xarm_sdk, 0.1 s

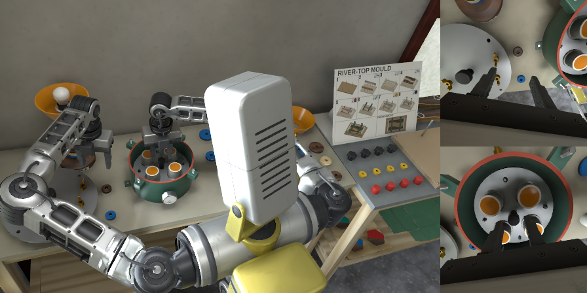R 492 49 895, 0 0 -100, -14 -99 0, 40. L 497 251 935, 0 0 -100, -48 -88 0, 64. Base. Camera -272 316 1769, 60 -38 -71, -44 -89 11
right.set_servo_cartesian([492.1, 49.5, 894.7, 180.0, -0.1, -8.2])
right.set_gripper_position(309)
left.set_servo_cartesian([496.7, 250.9, 935.3, 180.0, 0.0, -28.7])
left.set_gripper_position(498)
base.move(0.0, 0.0, 0.0)

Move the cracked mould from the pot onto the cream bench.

right.set_servo_cartesian([492.1, 49.5, 870.7, 180.0, -0.1, -8.2])
left.set_servo_cartesian([496.9, 251.1, 935.3, 179.9, 0.0, -28.7])
